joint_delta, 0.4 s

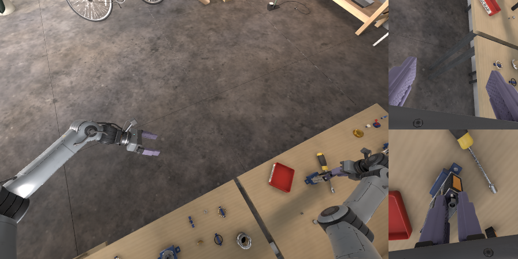R joints 14 29 58 51 -20 -83 161, 311 -730 149, 0 1 -100, -39 -92 -1, 16. L joints 42 50 -63 83 -57 24 -133, 462 171 260, -4 -80 -59, -89 -24 38, 94. Torso joints 712. Base. Camera 219 -2 972, 40 -2 -92, -4 -100 0

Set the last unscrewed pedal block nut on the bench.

R569469479488982513540500 L500500500499500500499500
